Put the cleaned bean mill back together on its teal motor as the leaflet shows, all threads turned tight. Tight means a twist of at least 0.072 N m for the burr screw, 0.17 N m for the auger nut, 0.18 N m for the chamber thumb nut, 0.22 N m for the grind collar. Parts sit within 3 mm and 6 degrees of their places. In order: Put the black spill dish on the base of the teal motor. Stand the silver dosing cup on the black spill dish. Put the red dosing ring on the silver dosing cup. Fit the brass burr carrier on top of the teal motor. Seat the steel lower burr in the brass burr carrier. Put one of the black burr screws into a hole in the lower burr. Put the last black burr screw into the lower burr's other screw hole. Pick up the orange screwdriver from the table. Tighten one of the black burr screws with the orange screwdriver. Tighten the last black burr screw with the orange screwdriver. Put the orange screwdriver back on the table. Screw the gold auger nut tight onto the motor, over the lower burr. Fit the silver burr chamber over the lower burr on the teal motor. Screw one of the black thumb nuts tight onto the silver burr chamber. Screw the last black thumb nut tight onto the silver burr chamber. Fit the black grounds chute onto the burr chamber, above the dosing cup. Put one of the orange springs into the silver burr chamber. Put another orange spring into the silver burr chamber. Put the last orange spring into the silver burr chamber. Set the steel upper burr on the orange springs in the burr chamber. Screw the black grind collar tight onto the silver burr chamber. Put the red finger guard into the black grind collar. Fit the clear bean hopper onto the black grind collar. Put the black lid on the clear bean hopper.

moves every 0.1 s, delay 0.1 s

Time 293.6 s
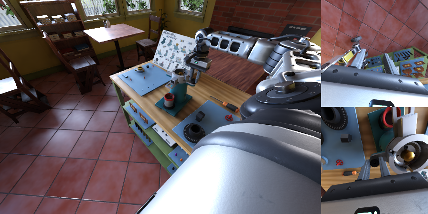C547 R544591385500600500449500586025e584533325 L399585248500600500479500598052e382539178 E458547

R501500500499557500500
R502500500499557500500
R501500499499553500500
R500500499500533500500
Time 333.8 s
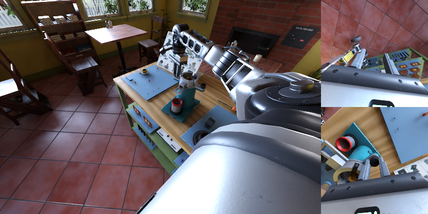C547 R521591401500600500479500598025e555545337 L399585248500600500479500598052e382539178 E458547

R500500500500559500500
R500500500500559500500
R501500500500555500500
R501500500500534500500
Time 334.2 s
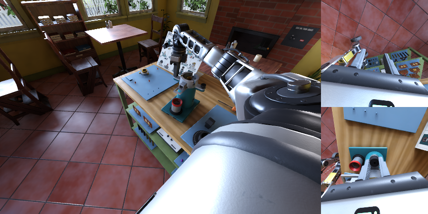C547 R521591401500600500566500575025e554547337 L399585248500600500479500598052e382539179 E458547

R500500500500512500500
hold
hold
R501500500500500500510
hold
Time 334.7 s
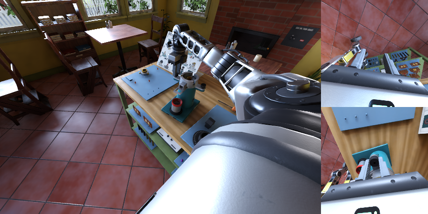C547 R521591401500600500569500572026e554547337 L399585248500600500479500598052e382539179 E458547

hold
hold
R499500500500496500500
R499500500500475500500
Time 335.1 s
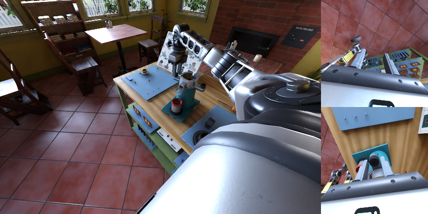C547 R521591401500600500567500574035e554547337 L399585248500600500479500598052e382539179 E458547

R500500500500453500500
R500499500500443500500
R500499500500441500500
R500500500500441500500
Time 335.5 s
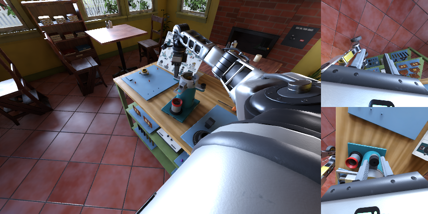C547 R521591401500600500495500600035e555545337 L399585248500600500479500598052e382539179 E458547

R500500500500441500500
R500500499500441500500
R500500500500442500500
R500500500500442500500
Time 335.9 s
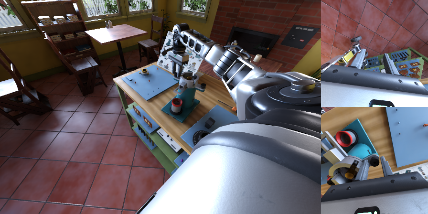C547 R521591400500600500419500559035e555544338 L399585248500600500479500598052e382539179 E458547

R500500500500441500500
R500500500500441500500
R500500500500441500500
R500500500500441501500
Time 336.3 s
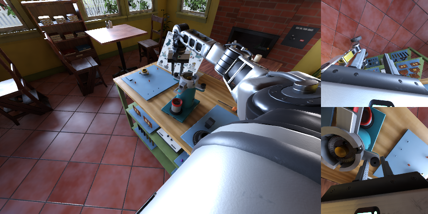C547 R521591400500600500403500475035e556542338 L399585248500600500479500598052e382539179 E458547

R501500500500441501500
R501500500500441500500
R500500500500441500500
R500499501500442500500
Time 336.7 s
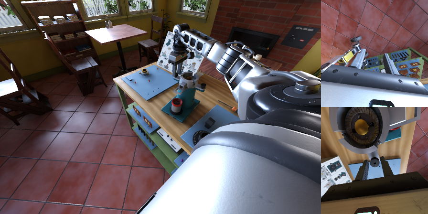C547 R521591400500600500459500409035e557541338 L399585248500600500479500598052e382539179 E458547

R500500501500442500500
R500500500500441500500
R500500500500441500500
R500500500500441501500
